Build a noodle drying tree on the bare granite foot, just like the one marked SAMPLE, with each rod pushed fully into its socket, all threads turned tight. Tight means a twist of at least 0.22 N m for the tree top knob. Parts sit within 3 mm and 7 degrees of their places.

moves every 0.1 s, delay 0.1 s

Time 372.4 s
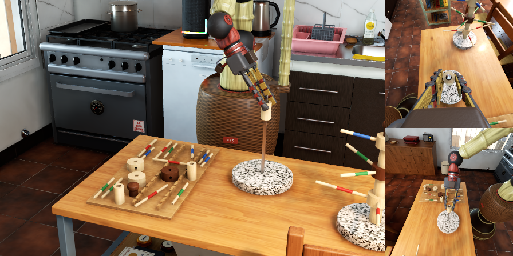C522 R559629615552581474454501411030e543521723

R500543502
R499543502
R499543501
R499543501
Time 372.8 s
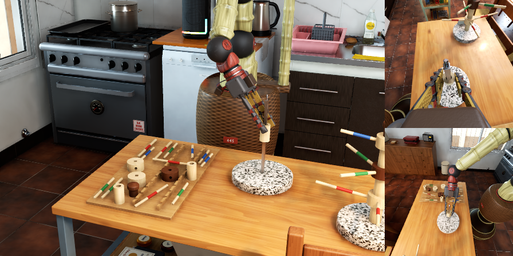C522 R559648615552581474454501411030e542528715

R499542501
R500540501
R500536501
R500528501
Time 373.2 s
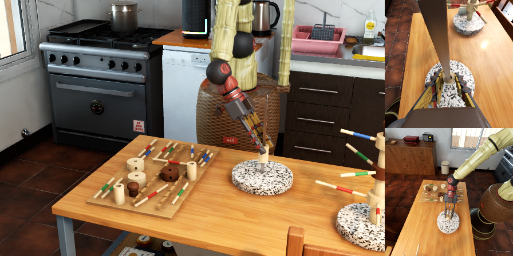C522 R559668615552581474454501411030e540536707

R499518501
R499511501
R500508501
hold
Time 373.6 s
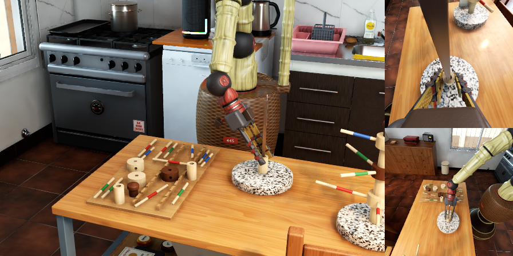C522 R559676615552582474454501411030e539541702

hold
R499499501
hold
R499499501500500500520
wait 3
